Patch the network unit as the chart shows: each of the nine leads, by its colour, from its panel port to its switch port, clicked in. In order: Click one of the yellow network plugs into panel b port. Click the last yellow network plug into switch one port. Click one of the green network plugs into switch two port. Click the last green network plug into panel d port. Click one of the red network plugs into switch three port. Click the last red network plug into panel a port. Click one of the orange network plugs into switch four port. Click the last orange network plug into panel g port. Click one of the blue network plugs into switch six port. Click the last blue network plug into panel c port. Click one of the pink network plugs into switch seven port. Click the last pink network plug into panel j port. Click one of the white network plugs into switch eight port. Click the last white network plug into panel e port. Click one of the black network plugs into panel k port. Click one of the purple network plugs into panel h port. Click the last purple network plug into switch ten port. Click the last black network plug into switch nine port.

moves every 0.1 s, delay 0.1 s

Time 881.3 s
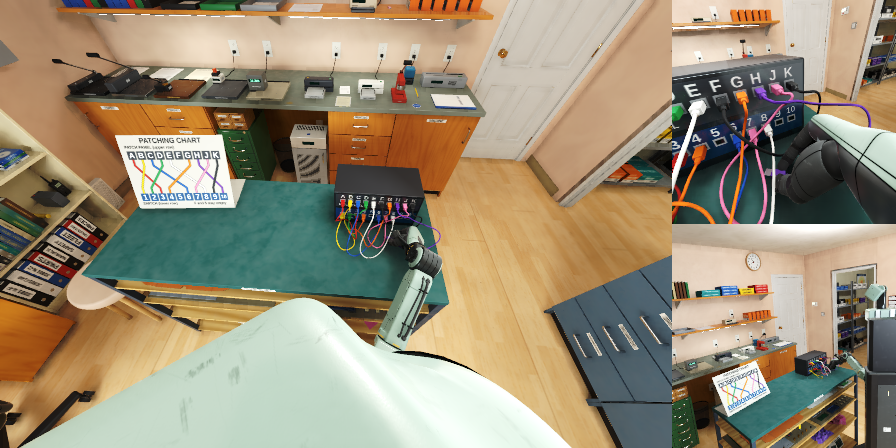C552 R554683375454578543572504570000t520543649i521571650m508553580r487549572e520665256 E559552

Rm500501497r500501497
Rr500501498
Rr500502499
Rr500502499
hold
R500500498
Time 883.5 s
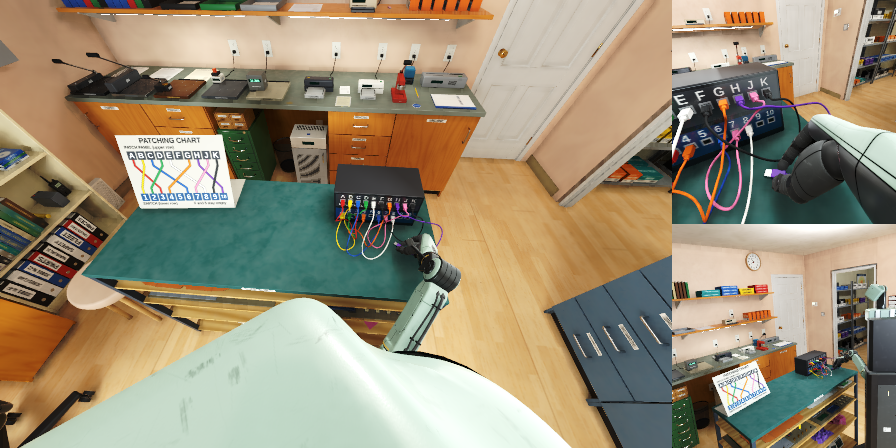C552 R561677362455578544574505567000t519543649i521571650m509553578r487551570e519666251 E559552

R503495496497511501500t501508498i501492498
R503494497498511501500t501509497i501491497r500500499
R503494496498512502500t501510497i502490497m500501499r500500498
R503495496497512502500t501512496i502488496m500501498
R503495496497512502500t501513496i502487496
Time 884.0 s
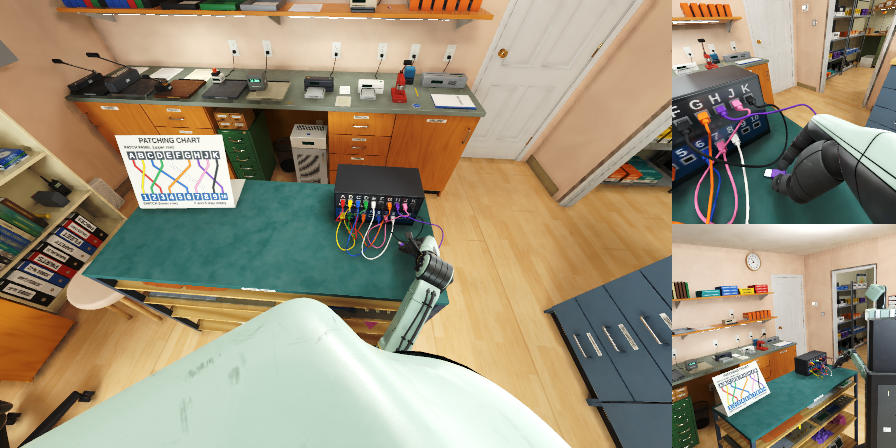C552 R563674360462578549587511549000t519543649i521571650m509553578r487551569e517666250 E559552

R503495497497511502500t502514496i502486496r500501499
R502495498498511502500
R503495500499512501500
R502496502499512500500t502512496i502488496
R502496504499512500500t502514496i502487496
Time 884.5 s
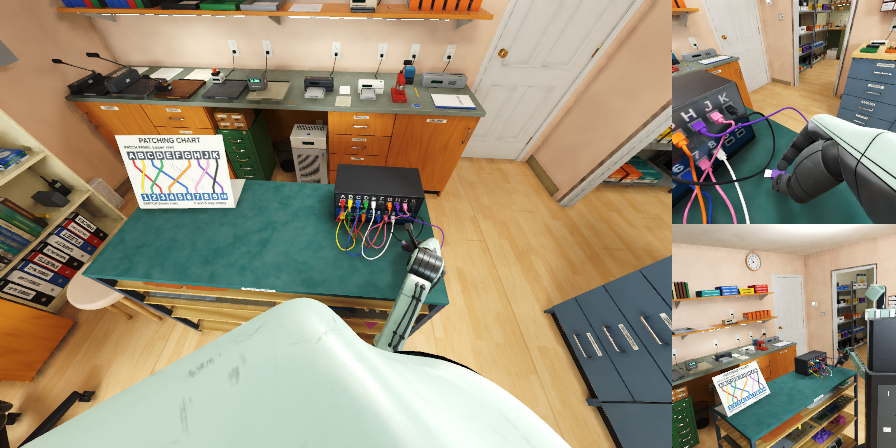C552 R565671359471579554595516527000t519543649i521570651m509554576r487552567e517666251 E559552

R503497504499512500500t502512496i502488496
R503497504500512500500t502514496i502487496
R503497504500512500500t502512496i502489496
R502497505500512500500t502508498i501492498
R502497510500512500500t502507498i501494498m500500501r500499501
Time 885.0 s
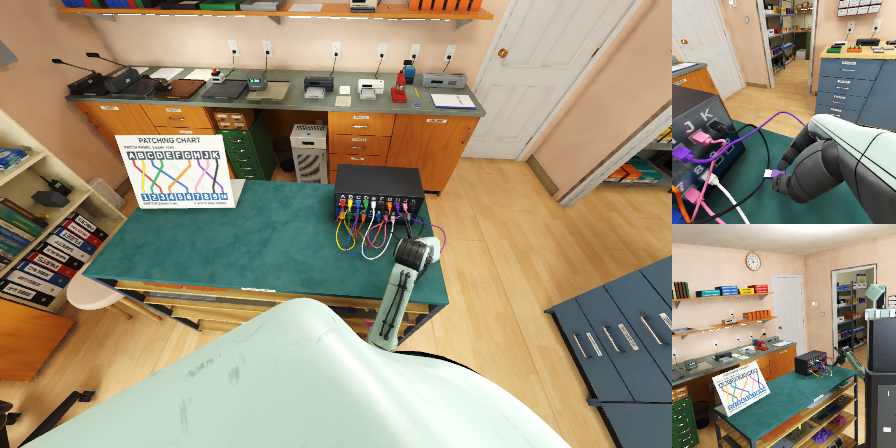C552 R567669361484580559599516504000t519543649i522570651m509554576r487552567e517666255 E559552

R502498515499512500500
R502500522499511499500m500499502r500499502
R502501526500511500500t501507498
R501500523500509500500
R501500516500506500500t501508498i501492498
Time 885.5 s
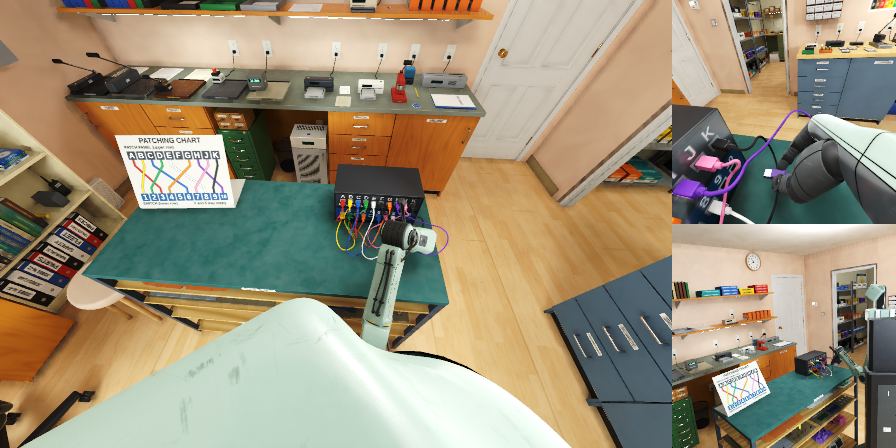C552 R569669371498580560597516482000t520543649i522571651m509553578r487551569e518663267 E559552

R500500508500503500500t501507498i501493498
hold
hold
R500500500
hold
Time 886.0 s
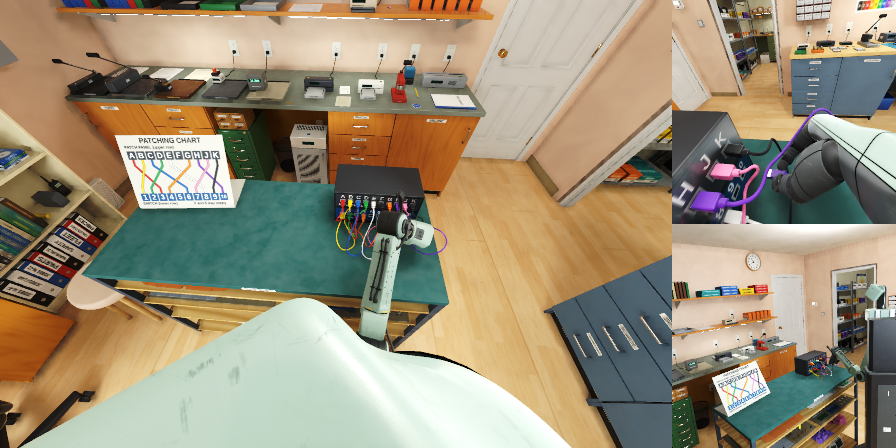C552 R569669376502580560596516476000t519543649i522571651m509553578r487551570e519661272 E559552

R500500501
R501501506
R501503511
R501505515
R502505517
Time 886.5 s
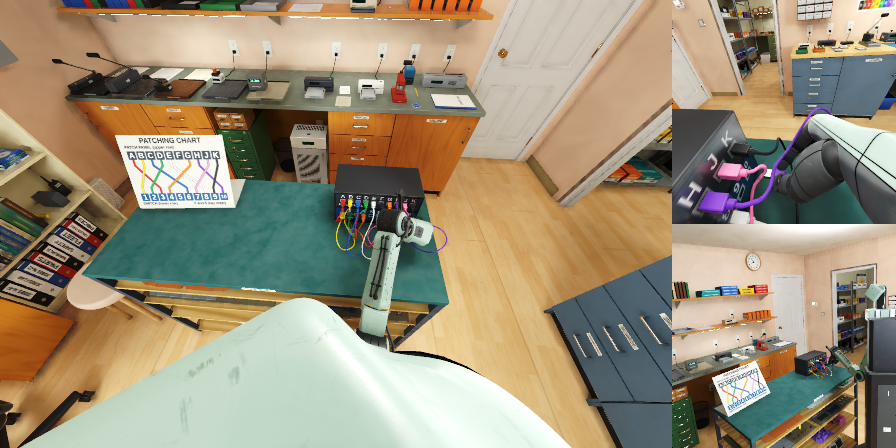C552 R570670379502580560596516476000t519543649i522571651m509553578r487551570e519661274 E559552

R502503515
R501502510t501509498i501492498
R500500505501501500500t500507498i500493498r500500499
hold
R500500500500500500500t501507498r499500500
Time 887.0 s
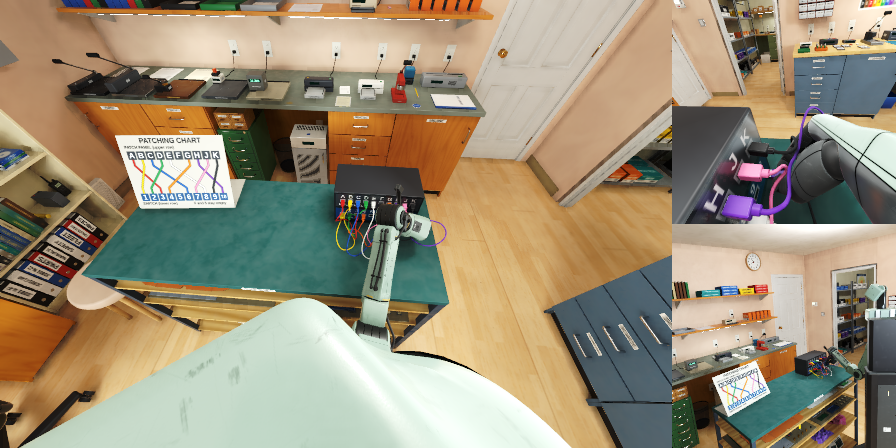C552 R570671385502579561596516476000t519543649i521571651m509553578r487551569e520659278 E559552

Rr500500501
hold
R500500501
R499501502499500500500
R499501503
R500500503t501508498i501492498
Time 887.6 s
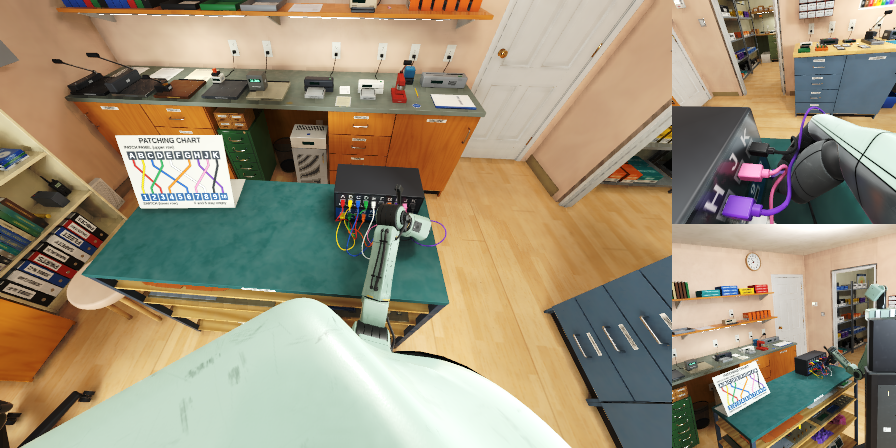C552 R570671385501579561596516476000t519543649i521571651m509553578r487551570e520659278 E559552

R501500503500500502500t502510497i502491497r500500499
R501500503t502511497i502489497m500501499
R500500503499500499500t502512496i502488496m500501498r500501498
R499500503499500496500t502513496i502487496
R499500504500500498500t502514495i502486495
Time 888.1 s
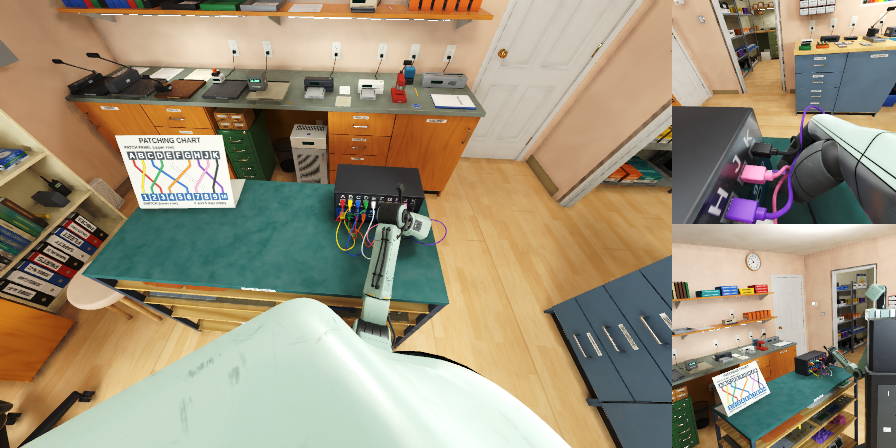C552 R570671386500580561596517476000t518543649i522571651m509554577r487551569e520658280 E559552

R500500504500500502500t503514496
hold
R500501503499500500500
hold
R499501503500500499500
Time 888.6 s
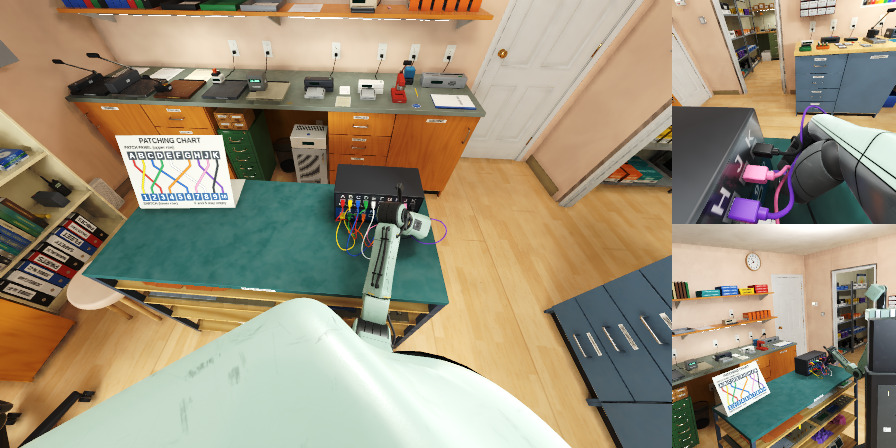C552 R570671387501580560596517476000t517543649i521570650m509554576r487552568e520658280 E559552

hold
hold
hold
R500501500
R500501498
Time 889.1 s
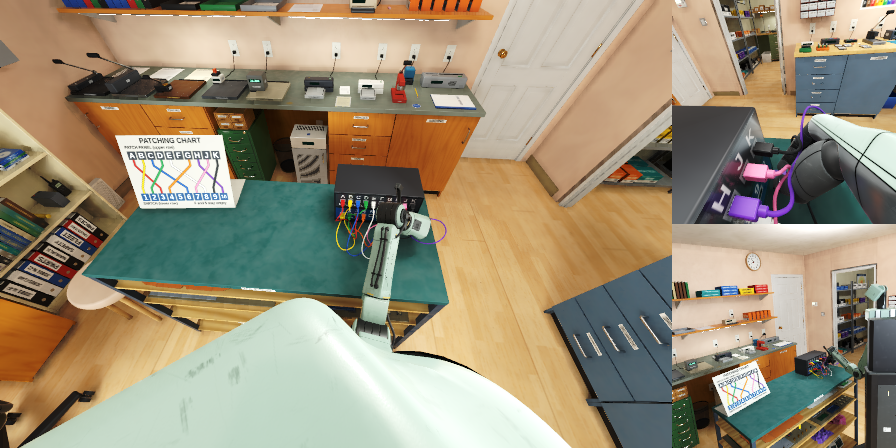C552 R570671387501579561596517477000t517543649i521570650m509554576r487552568e520658280 E559552

R499501497
R499500497499501500500t503513496i502488496
R500500498500503501500t502509498i501492498
R500499499500505502500t502507498i501494498
R500500500500504502500m500500501r500499501
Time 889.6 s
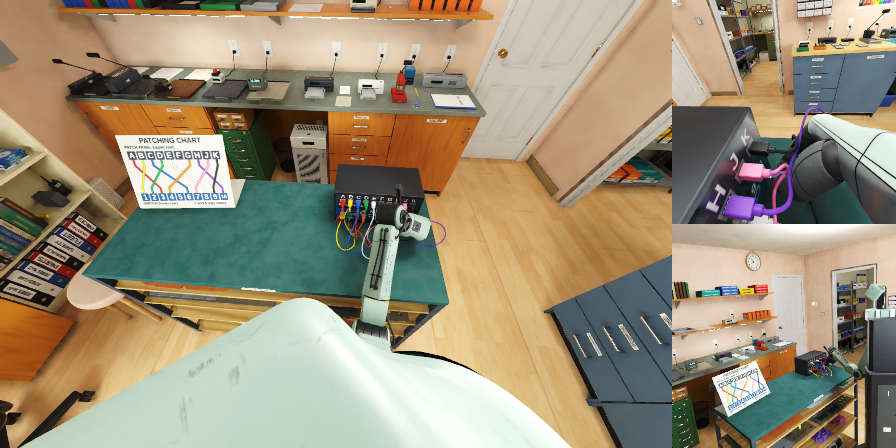C552 R570671385502579561595518474001t518543649i522570650m509554576r487552568e520658279 E559552

Rt502508498i501493498m500499502r500499502
hold
hold
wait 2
R500500501
R500500502
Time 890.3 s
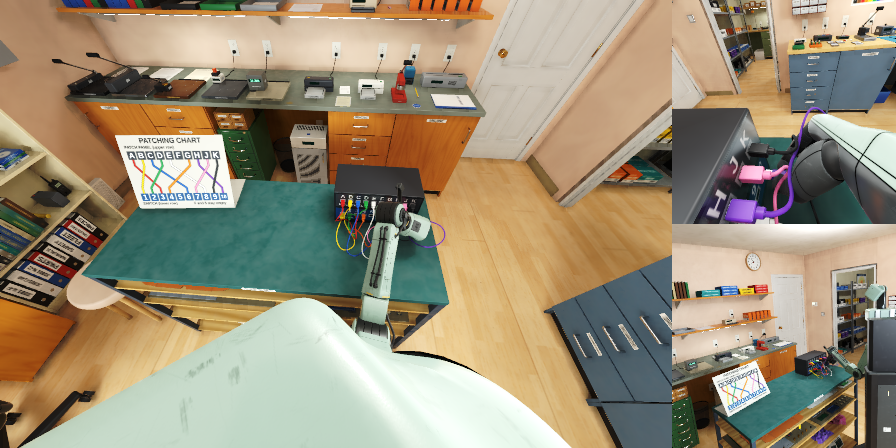C552 R570671385502579561594519472000t518543649i522571650m509553578r487551570e520658280 E559552

R500499502
R500499502
R501500502500500501500
R501500502500500502500
R500500502499500499500
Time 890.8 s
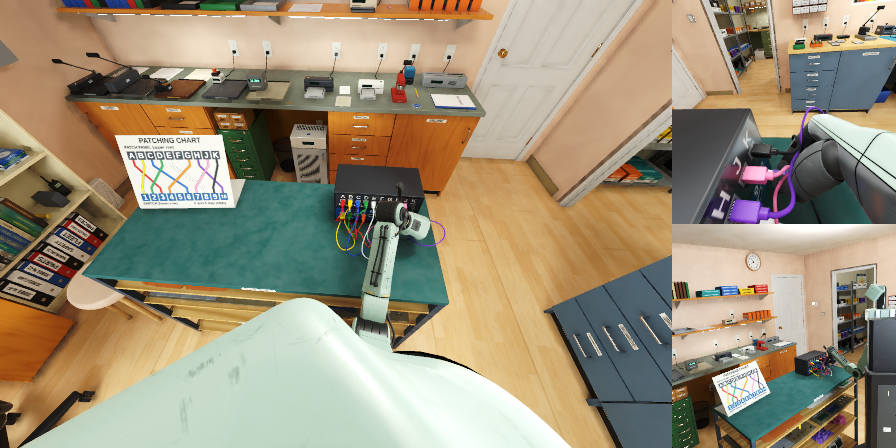C552 R570671386502579561594520472000t518543649i522571650m509553578r487551570e520658281 E559552

R499500502499500496500t502508498i501492498
R499500503500500499500t502510497i501491497
R500501503500500503500t503511497i502489497m500501499r500500499
Rt503512496i502488496m500501498r500501498
R500501502499501499500t503513496i502487496
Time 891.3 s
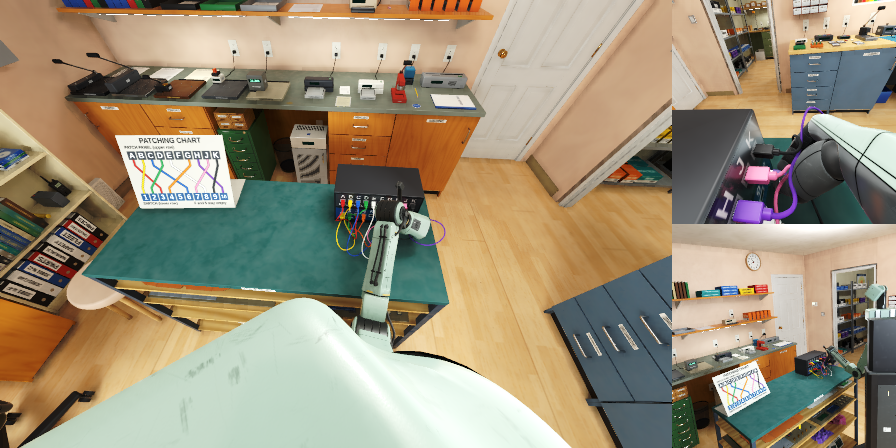C552 R570671387502579561594520472000t517543649i521571650m509553578r487551569e520657281 E559552

Rt503514495i502486495
hold
hold
hold
R500501502500500501500
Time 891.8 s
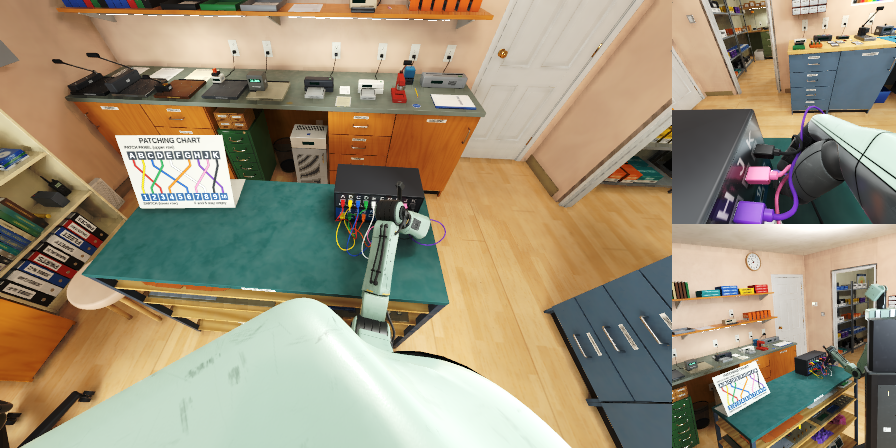C552 R570671387503579561594519471000t517543648i522570650m509554576r487552568e520657281 E559552

R500501503500500502500
R499500503499500499500
R499500503499500496500
R500501503499500499500
R500502504499500503500
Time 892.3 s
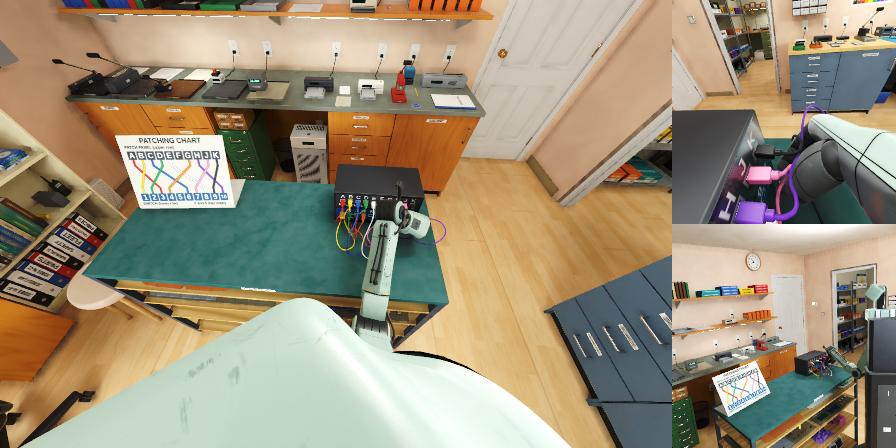C552 R570671387504579561594518471000t516544648i522570650m509554576r487552568e520657282 E559552

R500502504499500501500
R499501504500500497500
R499501504500500498500
R499501503500500502500
hold
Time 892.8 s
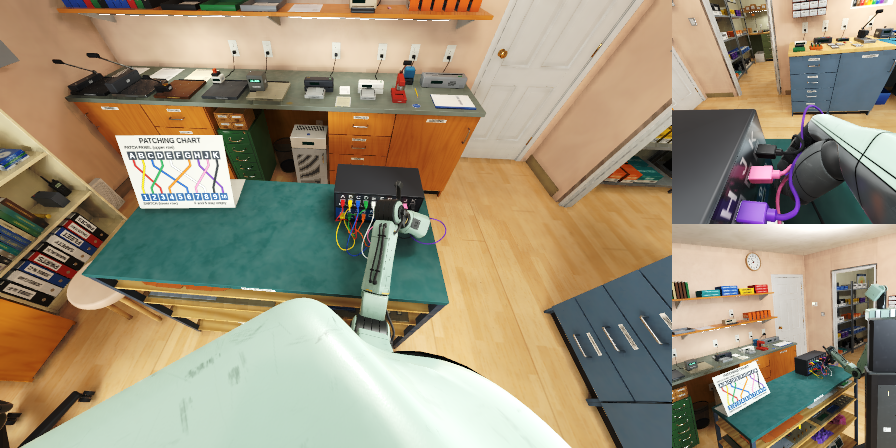C552 R571671388504579561594518471000t516544648i522571650m509554576r487552568e520657282 E559552

R500501503499500500500
hold
hold
hold
hold
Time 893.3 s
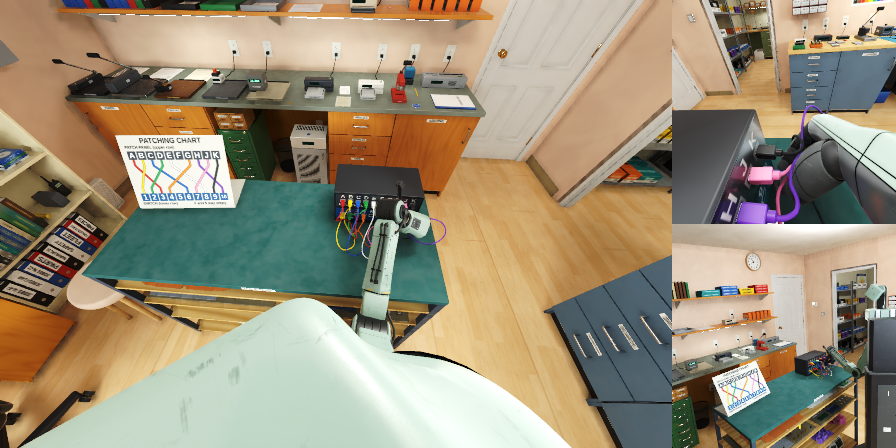C552 R571671388503580561594519471000t516544648i522571650m509554576r487552568e520657282 E559552

hold
R499501502
R499502502500500502500
R499502502500500503500
R499501503499500499500
R498501503499500496500
